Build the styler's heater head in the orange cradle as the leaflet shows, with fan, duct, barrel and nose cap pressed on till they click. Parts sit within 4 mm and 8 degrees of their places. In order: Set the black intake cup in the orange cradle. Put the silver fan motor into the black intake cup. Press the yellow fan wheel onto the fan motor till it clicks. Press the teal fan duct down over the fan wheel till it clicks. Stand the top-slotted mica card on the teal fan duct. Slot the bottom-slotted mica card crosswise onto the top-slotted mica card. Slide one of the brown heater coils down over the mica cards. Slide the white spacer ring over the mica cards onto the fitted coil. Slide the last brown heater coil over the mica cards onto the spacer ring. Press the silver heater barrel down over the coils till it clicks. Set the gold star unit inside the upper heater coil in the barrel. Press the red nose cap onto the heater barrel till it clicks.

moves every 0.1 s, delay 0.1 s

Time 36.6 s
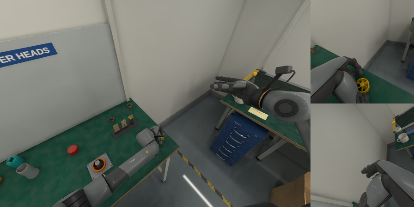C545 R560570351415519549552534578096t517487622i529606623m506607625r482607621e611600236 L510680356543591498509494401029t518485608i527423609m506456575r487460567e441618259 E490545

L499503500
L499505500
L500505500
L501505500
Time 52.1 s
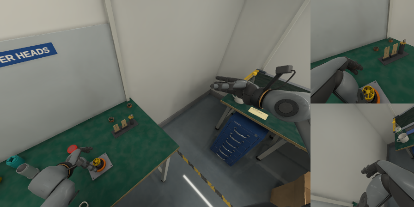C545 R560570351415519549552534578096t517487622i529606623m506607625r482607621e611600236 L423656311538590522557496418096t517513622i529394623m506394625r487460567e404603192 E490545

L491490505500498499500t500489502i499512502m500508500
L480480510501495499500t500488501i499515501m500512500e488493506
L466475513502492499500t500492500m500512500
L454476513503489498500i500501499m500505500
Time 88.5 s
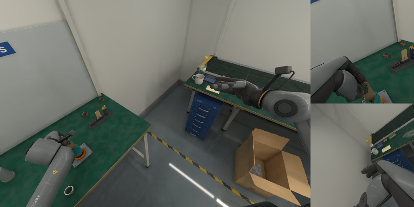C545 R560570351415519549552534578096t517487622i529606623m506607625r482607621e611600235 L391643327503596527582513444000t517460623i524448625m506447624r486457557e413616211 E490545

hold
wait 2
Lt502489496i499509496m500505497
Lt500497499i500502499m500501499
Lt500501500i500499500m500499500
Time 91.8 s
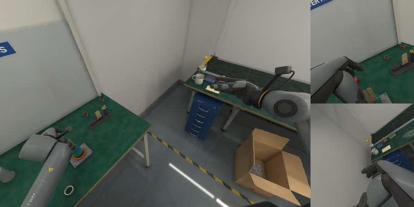C545 R560570351415519549552534578096t517487622i529606623m506607625r482607621e611600236 L391637328504596528583512446065t517510623i528401626m506456575r487460566e413617214 E490545

L501500530502488488500t499485501i499509499e506507538
L502501539502484485500t500488500
L503504542503483484500t500489500i500506499
L503508541503483484500t500488500i499510500
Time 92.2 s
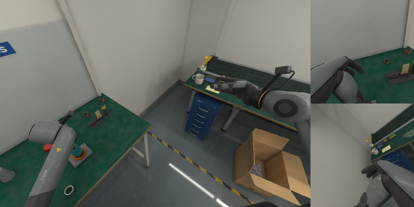C545 R560570351415520549553534578096t517487622i529606623m506607625r482607621e611600235 L392637344517593534594495465045t517495624i527411625m506456575r487460566e417619232 E490545

L504516539504485486500t500488500i499513500
L505525539505487488500t500490500i499512500
L505527533504489491500t500492500i499512500
L504523524503492494500t500494500i499512500
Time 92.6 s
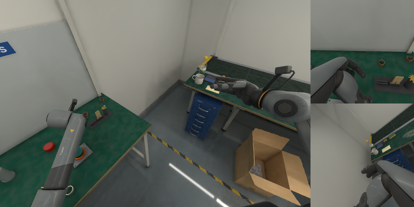C545 R560570351415519549553534578096t517487622i529606623m506607625r482607621e611600236 L395646360527586543596478484024t517482624i526426625m506456575r487460566e424619248 E490545

L502514513502495497500t500493500i499511500
L500505504t500491500i500505500
Lt500498499i500503499
L500500499t501486496i499516495m500500498r500500499
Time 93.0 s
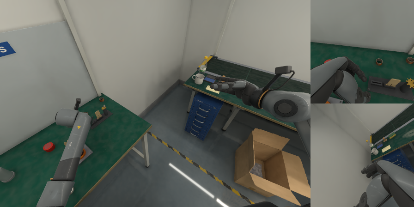C545 R560570351415519549553534578096t517487622i529606623m506607625r482607621e611600236 L395650364527585546596476487011t517474624i525436625m506456575r487460566e425618251 E490545

Lt500498500i500501500m500500499r500500501
Lt499498501
Lt500499500i500499500r500500501 B507500500
Lt502485495i499515494m500500498r500500497 B521500500
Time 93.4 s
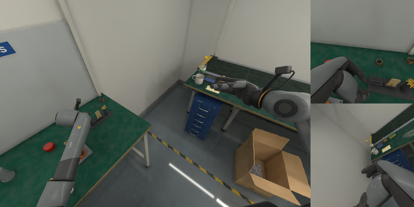C545 R560570351415519549552533578096t517487622i529606623m506607625r482607621e611600236 L395650364527585546596476487005t517470623i525439624m506456574r487460567e425618252 E490545

Lt500500501i500498501m500500501r500500499 B533500499
Lt499504502 B536500498
Lr500500502 B528500498
Lr500500501
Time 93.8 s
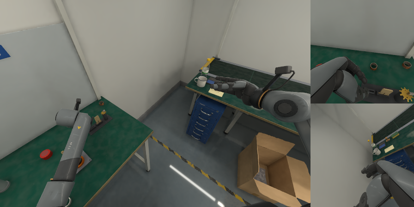C545 R560571351415520549553534578096t517487622i529606623m506607625r482607621e611599233 L396651363527585545596476487005t517468624i525438625m506456575r487460566e426618248 E490545

hold
Lt500501500
hold
hold
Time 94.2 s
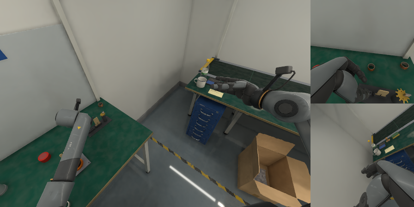C545 R560570352415519549552533578096t517487622i529606623m506607625r482607621e610600238 L395649365527584546596476487006t517470624i525438625m506456575r487460567e425618254 E490545

hold
hold
hold
hold
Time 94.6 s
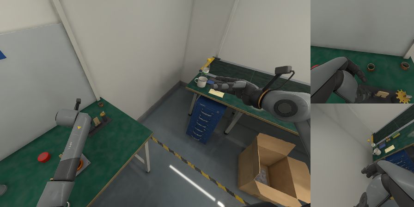C545 R560571351415520549552534578096t517487622i529606623m506607625r482607621e611600235 L395650364527585545596476487006t517470624i525438625m506456575r487460567e426618250 E490545

hold
hold
L499501503
hold
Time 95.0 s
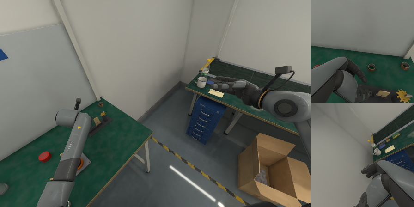C545 R560570351415520549553534578096t517487622i529606623m506607625r482607621e611600235 L395650364527585546596476487006t517470624i525438625m506456575r487460567e425618251 E490545

hold
hold
hold
L507510514500502500500
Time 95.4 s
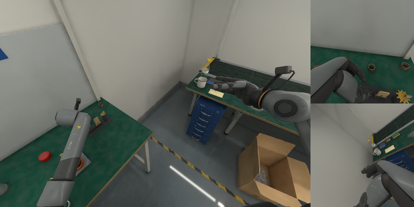C545 R560570351415519549552534578096t517487622i529606623m506607625r482607621e611600236 L395650364527585546596476487006t517470624i525438625m506456575r487460567e425618252 E490545

L513519527500504500500
L514521527500504500500
L510519518
L506514509501501500500
